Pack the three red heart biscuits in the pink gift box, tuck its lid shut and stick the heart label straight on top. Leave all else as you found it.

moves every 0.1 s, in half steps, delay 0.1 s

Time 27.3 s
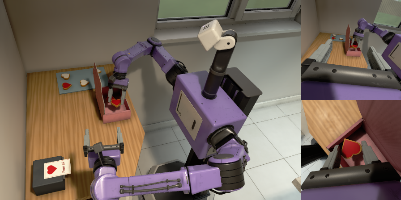C544 R482724471494591458401500515056e527691565 L481668379482507598598500519094e573649335

R495600498
R500580500500500500500
R500550500
hold
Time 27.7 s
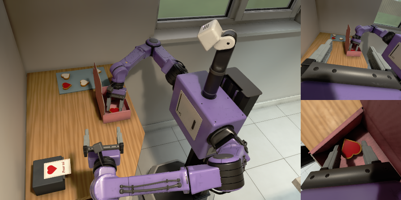C544 R480740470494591458401500515056e527693565 L480668379482507598598500519094e573649335

R500510500
hold
hold
R500500500500500500512
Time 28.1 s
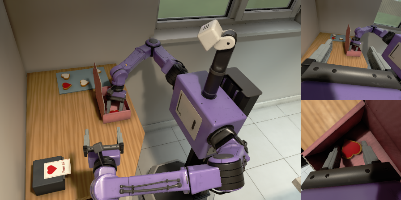C544 R480743470494591458401500515056e527693565 L480668379482507598598500519094e573649335

hold
hold
hold
R500494500
R500470500
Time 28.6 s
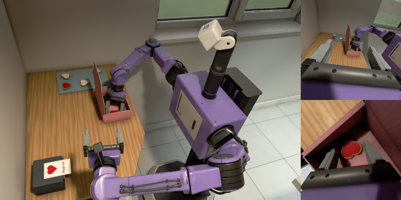C544 R480743470494591458401501515068e527693565 L480668379482507598598500519094e573649335

R501436502
R506400504
R509376512
R505372535501504502500
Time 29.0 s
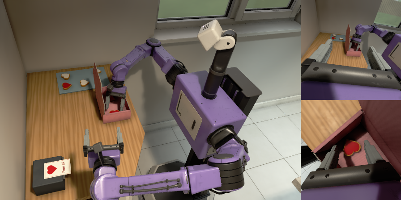C544 R480734470494591458401500515068e527692565 L480668379482507598598500518094e573649335

R495376562503510501500
R482388588503516503500
R471398605503520503500
R461406613504524505500
